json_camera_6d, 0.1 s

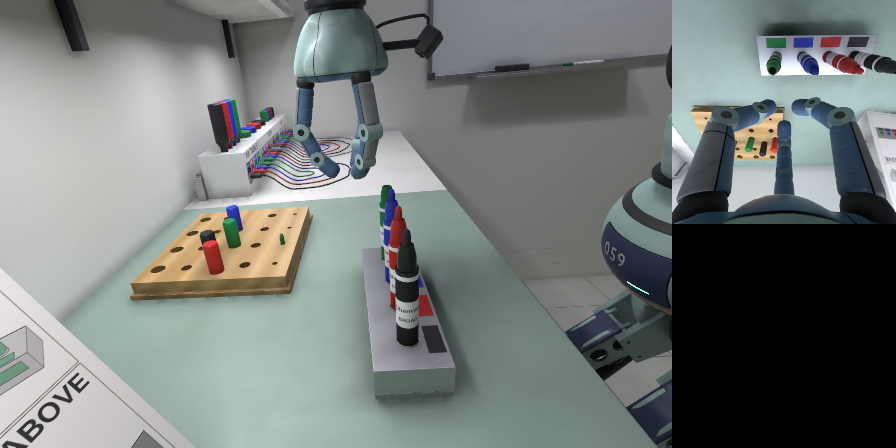R 15 -70 402, 10 91 41, -52 40 -75, 22, tips 0 -19 146, 17 9 146, -16 10 147. Base. Camera 277, -9 -91 -41
{"arm": {"position": [0.015, -0.070, 0.402], "rotation": [0.846, 0.139, -0.515, -0.524, 0.396, -0.754], "gripper": 0.022, "thumb": [0.000, -0.019, 0.146], "index": [0.017, 0.009, 0.146], "middle": [-0.016, 0.010, 0.147]}, "base": [0.000, 0.000, 0.000]}

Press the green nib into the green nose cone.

{"arm": {"position": [-0.016, -0.058, 0.439], "rotation": [0.847, 0.144, -0.512, -0.523, 0.395, -0.755], "gripper": 0.022, "thumb": [0.000, -0.019, 0.146], "index": [0.016, 0.009, 0.146], "middle": [-0.017, 0.010, 0.147]}, "base": [0.000, 0.000, 0.000]}
